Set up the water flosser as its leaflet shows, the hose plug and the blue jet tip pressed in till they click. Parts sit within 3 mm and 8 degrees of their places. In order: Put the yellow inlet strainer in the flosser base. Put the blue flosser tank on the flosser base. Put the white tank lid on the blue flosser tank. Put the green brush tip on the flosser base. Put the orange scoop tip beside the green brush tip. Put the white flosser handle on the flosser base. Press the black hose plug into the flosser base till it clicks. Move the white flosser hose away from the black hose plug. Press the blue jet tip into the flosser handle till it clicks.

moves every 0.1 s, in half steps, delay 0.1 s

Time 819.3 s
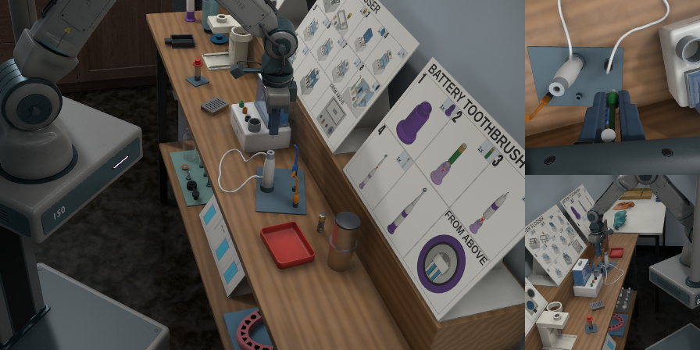C539 R519722568503600501491500600012e450609557

R445492594500486504500
R451500598500486504500
R459506601501486502500
R467512604501486502500
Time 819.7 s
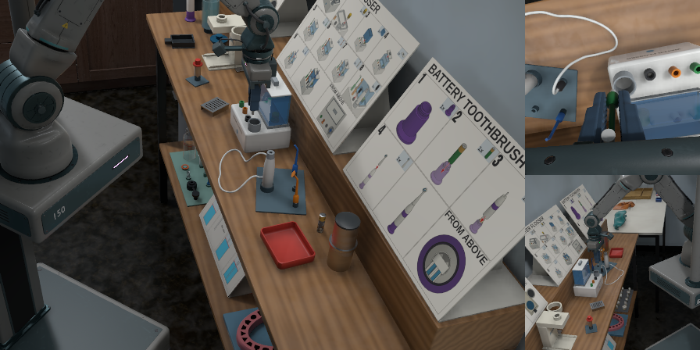C539 R508721588500600500480500598012e442607564

R474518605501488502500
R482524593501492502500
R487526575500494500500
R493524549502496499500
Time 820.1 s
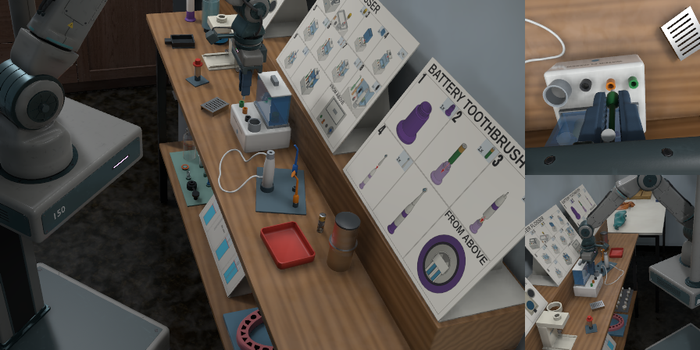C539 R503725609499600500472500596012e442611573

R498520525
R500510509
hold
hold
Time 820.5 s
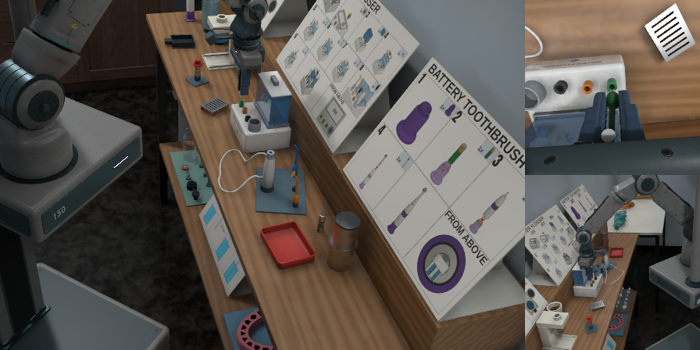C539 R503728614500600501471499596012e443615577

hold
R499504498497500499500
R498508496
R499510498497500499500
R499508498
